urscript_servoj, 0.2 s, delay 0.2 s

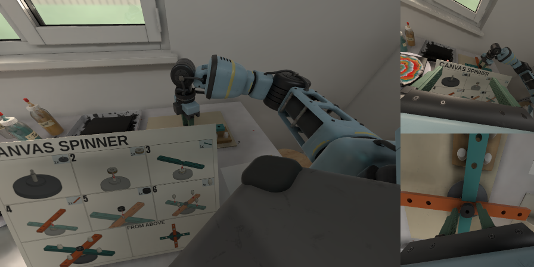R joints 120 53 -80 97 -91 98 146, 541 -312 83, 0 0 -100, -98 22 0, 42. L joints 102 43 -20 136 82 -83 -136, 432 126 351, 57 -72 -39, -70 -68 21, 110. Torso joints 325. Base. Head -43 43. Camera 200 -57 431, 53 -51 -68, -69 -73 0
servoj([2.0902, 0.9283, -1.4035, 1.6955, -1.5810, 1.7044, 2.5550]) # right
rq_move(158) # right
servoj([1.7757, 0.7445, -0.3471, 2.3811, 1.4306, -1.4549, -2.3776]) # left
rq_move(0) # left
set_torso([0.325])
set_base([0.000, 0.000, 0.0000])
set_head([-0.7588, 0.7441])

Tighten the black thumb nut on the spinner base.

servoj([2.0935, 0.9307, -1.4084, 1.6946, -1.5753, 1.6973, 1.6516]) # right
servoj([1.7722, 0.7451, -0.3472, 2.3824, 1.4293, -1.4536, -2.3783]) # left
set_base([0.000, 0.000, -0.0001])
